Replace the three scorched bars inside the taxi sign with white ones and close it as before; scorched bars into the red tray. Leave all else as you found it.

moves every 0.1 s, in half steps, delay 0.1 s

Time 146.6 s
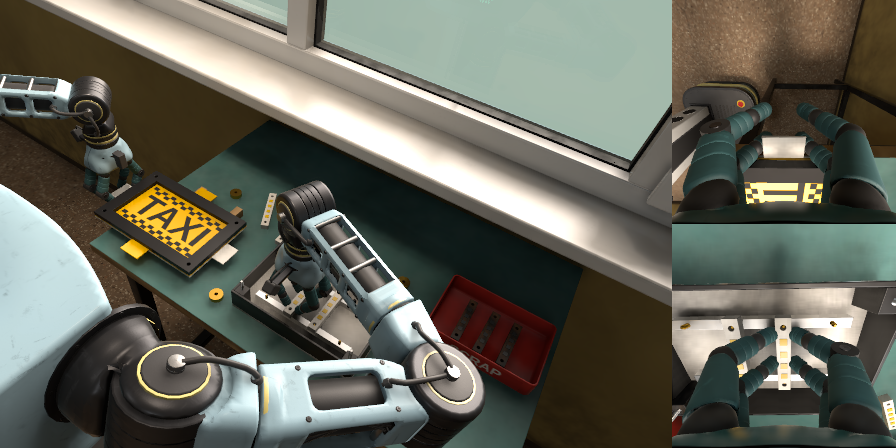C546 R500674372500600500417500555010t519486630i519513630m481513630r481487630e537623305 L402679436500600500554500584025t519520631i519480631m481480631r481521631e331612411

Rt500508497i500486494m500486494r500514494
Rt500499500i500499500m500501500r500501500 Lm500504499
Rt500498500i500502500m500502500r500498500
Rt500496500i500504500m500504500r500496500
Rt500494500i500507500m500506500r500494500
Rt500494501i500507500m500507500r500494500
Rt500497501m500505500
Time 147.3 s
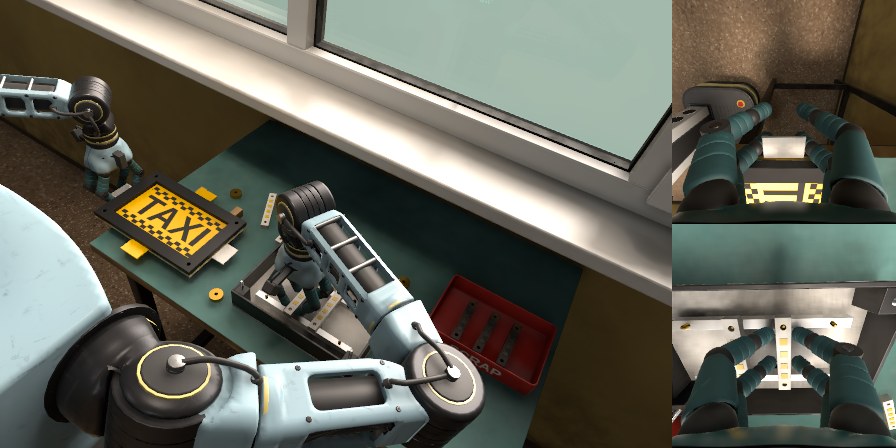C546 R500674372500600500417500556019t519482630i519517631m481517631r481483631e537623305 L402679436500600500554500584025t519520631i519480631m481479631r481521631e331612411

hold
R498484499
R498458499
R498432503502498501500t500499500
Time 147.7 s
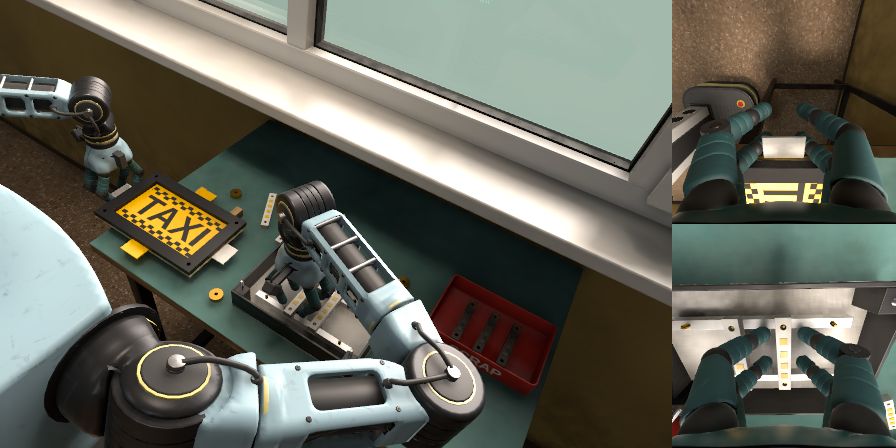C546 R500673372500600500417500556027t519478631i519522631m481522631r481478631e537623305 L402679436500600500554500584025t519520631i519480631m481479631r481521631e331612411

R497418514502496501500
R489428535500490500500
R478454568500484500500 Lm500504500
R469478595500478500500
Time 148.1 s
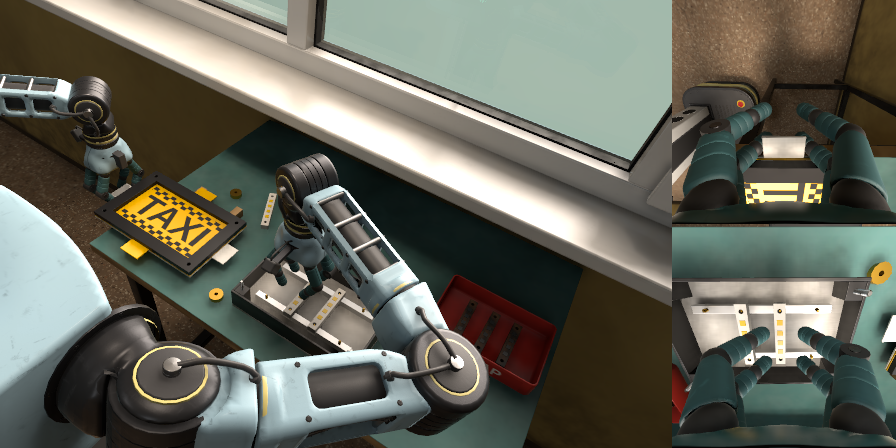C546 R500661374500600500416499554028t519478631i519522631m481522631r481478631e537619309 L402679436500600500554500584025t519520631i519480631m481479631r481521631e331612411

R464492613501472498500
R461496621501470498500
R460498622503470499500
R460498622503470499500
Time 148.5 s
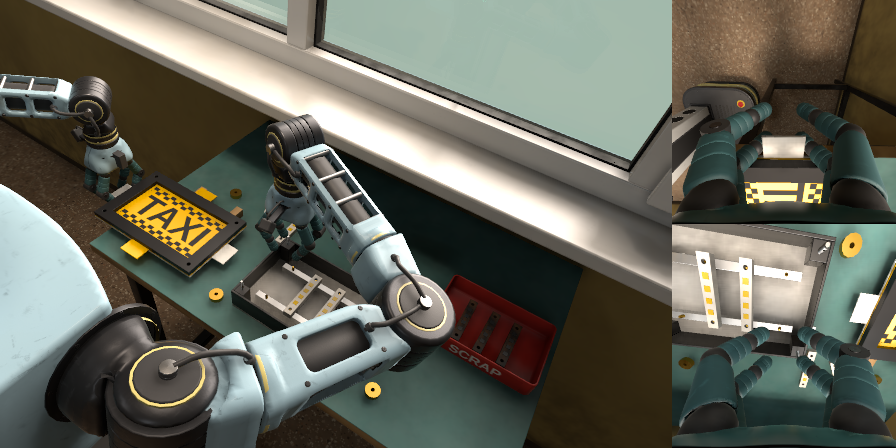C546 R494658393500600499408500540028t519478631i519522631m481522631r481478631e530617327 L402679436500600500554500584025t519520631i519480631m481479632r481521631e331612411

R460500622503470499500 Lm500505498
R461500621503470499500
R464500620505470499500
R468510604505474499500
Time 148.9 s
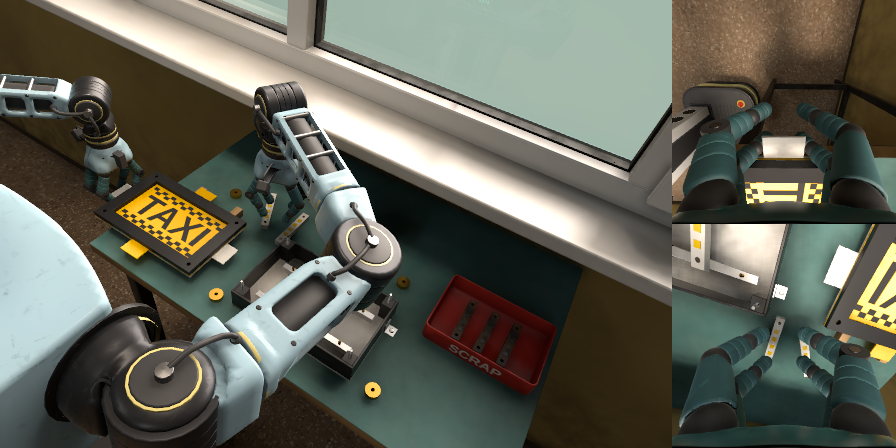C546 R487658415499600498403500523028t519478631i519522631m481522631r481478631e515614345 L402679436500600500554500584025t519520631i519480631m481479631r481521631e331612411

R476528578505482499500
R485542547505488499500
R494550522 L502496497
R499542506
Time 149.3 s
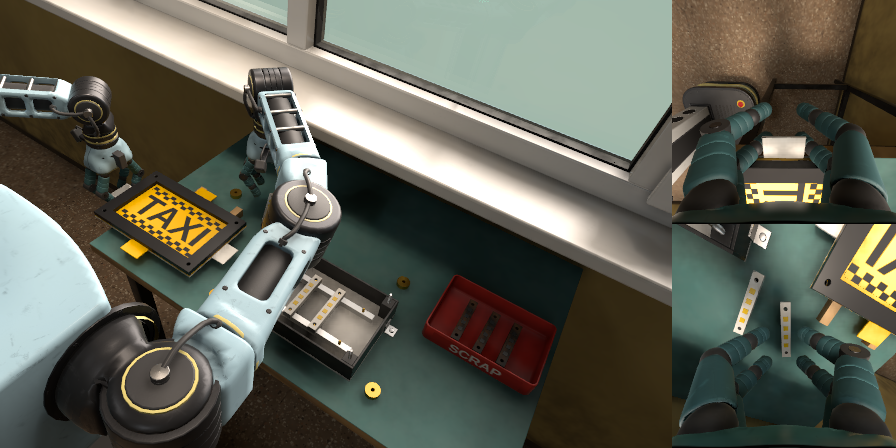C546 R482662430499600499401499510028t519478631i519522631m481522631r481478631e497611355 L402679436500600500554500584025t519520631i519480631m481480631r481521631e331612411

R502528501
R501514498
hold
hold
